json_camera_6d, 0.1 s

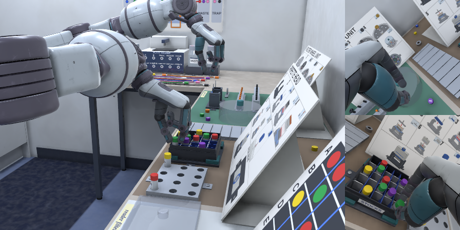R 7 60 934, 7 96 27, 96 2 -29, 2, tips 21 42 153, 24 74 155, 9 55 79. L 134 -175 1249, -1 95 30, -87 -16 47, 1, tips 21 -42 153, 24 -73 155, 9 -55 93. Camera 407, 0 -95 -30
{"right": {"position": [0.007, 0.060, 0.934], "rotation": [0.283, -0.280, 0.917, 0.957, 0.015, -0.291], "gripper": 0.002, "thumb": [0.021, 0.042, 0.153], "index": [0.024, 0.074, 0.155], "middle": [0.009, 0.055, 0.079]}, "left": {"position": [0.134, -0.175, 1.249], "rotation": [-0.491, 0.255, -0.833, -0.871, -0.157, 0.465], "gripper": 0.001, "thumb": [0.021, -0.042, 0.153], "index": [0.024, -0.073, 0.155], "middle": [0.009, -0.055, 0.093]}}

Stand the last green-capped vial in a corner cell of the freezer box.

{"right": {"position": [0.007, 0.064, 0.935], "rotation": [0.283, -0.280, 0.917, 0.957, 0.015, -0.291], "gripper": 0.000, "thumb": [0.021, 0.043, 0.152], "index": [0.024, 0.073, 0.154], "middle": [0.009, 0.056, 0.079]}, "left": {"position": [0.134, -0.176, 1.249], "rotation": [-0.491, 0.255, -0.833, -0.871, -0.156, 0.465], "gripper": 0.001, "thumb": [0.021, -0.042, 0.153], "index": [0.024, -0.073, 0.155], "middle": [0.009, -0.055, 0.093]}}
